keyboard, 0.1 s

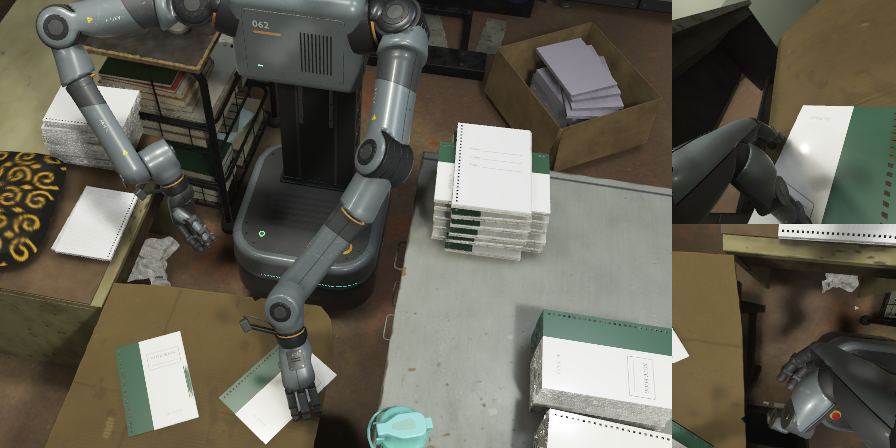R -309 1453 1023, 66 38 -65, -27 93 26, 38, tips 17 20 123, 26 74 125, 6 74 125, -15 74 121. L -81 1508 673, 6 100 5, -22 -4 97, 96, tips 17 13 122, 29 -105 124, 6 -108 125, -18 -107 121. Camera 1976, 0 80 59, 100 0 0

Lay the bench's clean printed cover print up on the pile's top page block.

R> x1 L> a3 w2
